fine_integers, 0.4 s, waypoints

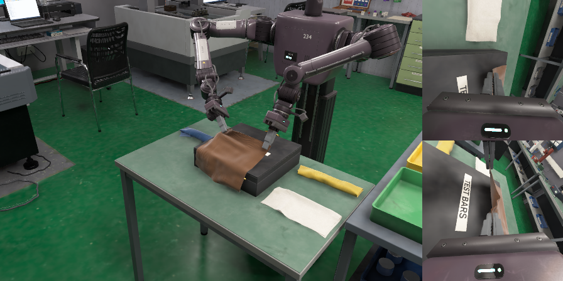R 536 -65 151, 39 78 -49, 78 -1 62, 2. L 536 133 155, 56 -1 -83, 83 -1 56, 2. Base. Camera 1509 734 797, -65 -58 -48, -67 74 1
53629,-6547,15050,-15115,-20972,-14942,240,53575,13303,15504,18913,18707,5714,188,0,0,0

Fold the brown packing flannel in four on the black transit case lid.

50982,-6547,13675,-15095,-21362,-15434,0,50938,13422,14135,18702,18561,6051,0,17,-14,4
